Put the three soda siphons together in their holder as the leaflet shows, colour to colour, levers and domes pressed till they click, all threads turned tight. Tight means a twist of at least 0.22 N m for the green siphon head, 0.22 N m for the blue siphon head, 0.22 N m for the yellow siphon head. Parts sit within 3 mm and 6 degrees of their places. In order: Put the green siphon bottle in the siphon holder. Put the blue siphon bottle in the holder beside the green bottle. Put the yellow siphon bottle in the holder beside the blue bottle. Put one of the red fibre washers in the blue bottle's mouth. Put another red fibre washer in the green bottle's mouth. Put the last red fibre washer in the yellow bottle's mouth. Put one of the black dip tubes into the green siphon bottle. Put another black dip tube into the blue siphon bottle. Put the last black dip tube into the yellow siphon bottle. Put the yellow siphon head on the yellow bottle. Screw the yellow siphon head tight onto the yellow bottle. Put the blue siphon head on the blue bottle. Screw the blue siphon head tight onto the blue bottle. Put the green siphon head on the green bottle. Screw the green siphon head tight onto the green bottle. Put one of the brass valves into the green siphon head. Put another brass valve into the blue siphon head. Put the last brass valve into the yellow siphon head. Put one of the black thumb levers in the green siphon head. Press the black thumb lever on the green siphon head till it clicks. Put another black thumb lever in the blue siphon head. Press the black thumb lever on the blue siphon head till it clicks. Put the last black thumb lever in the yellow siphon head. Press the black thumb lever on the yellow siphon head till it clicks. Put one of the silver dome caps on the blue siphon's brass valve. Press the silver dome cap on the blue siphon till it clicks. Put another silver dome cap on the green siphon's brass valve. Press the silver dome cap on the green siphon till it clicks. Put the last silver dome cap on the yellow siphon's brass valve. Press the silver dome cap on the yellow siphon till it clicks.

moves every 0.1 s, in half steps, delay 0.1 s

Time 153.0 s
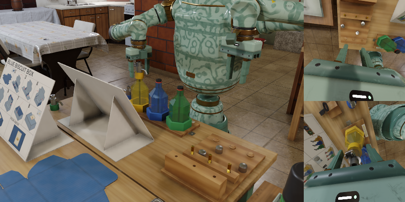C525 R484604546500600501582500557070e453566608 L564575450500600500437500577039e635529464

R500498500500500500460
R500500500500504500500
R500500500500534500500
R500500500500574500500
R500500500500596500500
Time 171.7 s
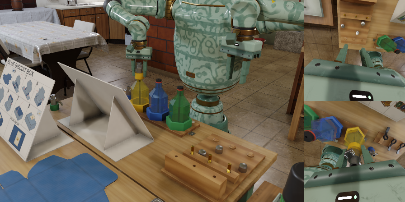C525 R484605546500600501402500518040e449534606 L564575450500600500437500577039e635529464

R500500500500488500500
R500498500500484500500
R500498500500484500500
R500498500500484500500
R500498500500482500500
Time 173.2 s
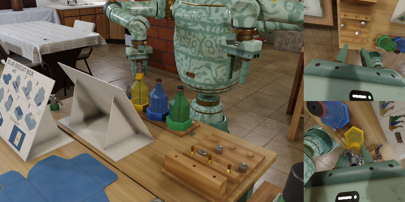C525 R484605546500600501407500464040e448538607 L564575450500600500437500577039e635529464

hold
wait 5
R500500503
R500500503500500500460
R502500501500500500460
R500500500500500500460
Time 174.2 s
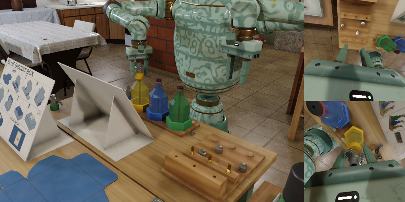C525 R483604546500600501407500464051e448538607 L564575450500600500437500577039e635529464

R500500500500500500490
R500500500500500500490
R500500500500500500490
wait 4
R500498500500456500500
R500498500500414500500
R500498500500396500500
R502498501500396500500
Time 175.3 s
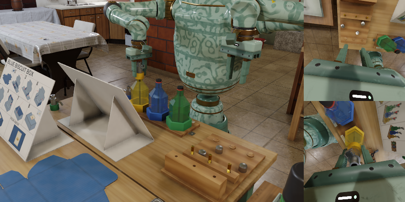C525 R483604546500600501417500444040e448540607 L564575450500600500437500577039e635529464

R502498501500396500500e502532501
R502498501500396500500
R502498501500396500500
R502498501500402500500
R502498501500438500500
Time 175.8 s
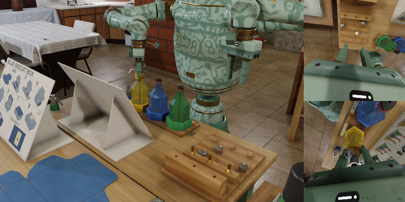C525 R483604546500600501509501400040e449548608 L564575450500600500437500577039e635529464

hold
hold
hold
R502498501500500500525
hold
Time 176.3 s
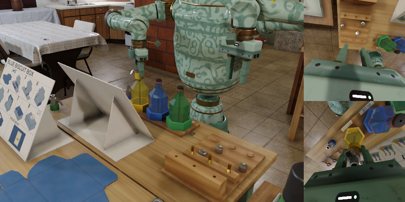C525 R483604546500600501536501407040e449550608 L564575450500600500437500577039e635529464

hold
R499500502
hold
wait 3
R500500503
R499500504500500500460
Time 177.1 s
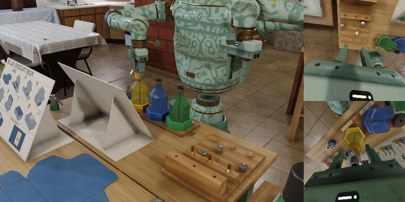C525 R483604546500600501536501407065e449550608 L564575450500600500437500577039e635529464

R500498503500500500460
R502498501500500500460
R500500503500500500460
hold
R501500498
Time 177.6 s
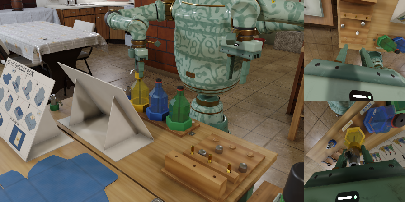C525 R483604546500600501536501407040e449550609 L564575450500600500437500577039e635529464

R502500497
hold
hold
hold
R501498498498544499500
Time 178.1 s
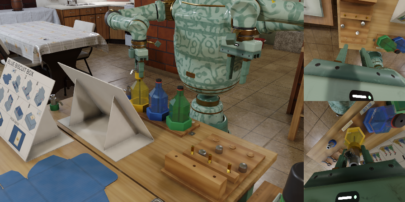C525 R483604546499600502536502407040e449549608 L564575450500600500437500577039e635529464

R501500498498588499500e498480499
R500500500497606500500
R502500501497606500500
R502500501499606502500e498478499
R500500500500606500500
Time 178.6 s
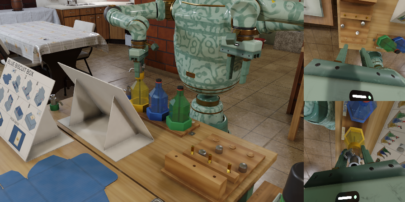C525 R484604546500600501456501410040e448544608 L564575450500600500437500577039e635529464

R500500500500606500500
R500500500499606502500
R500500500499608502500
R500500500500600500500
R500500500502570501500
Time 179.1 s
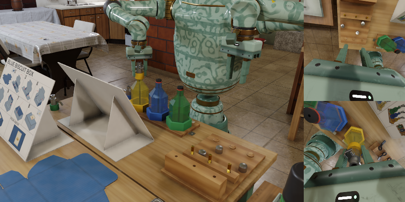C525 R484605546500600501401501488040e448536607 L564575450500600500437500577039e635529464

R500500500502538501500
R500500500500522500500
R502500501500520500500
R500500500502520501500
R500500500502520501500
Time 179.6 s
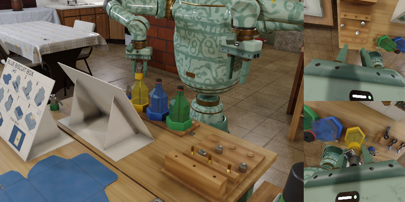C525 R484605546500600501402500522040e449533606 L564575450500600500437500577039e635529464

R499500502502518501500
R500500503499518502500
R499500502502520501500
R500500500502520501500
R500500500502520501500
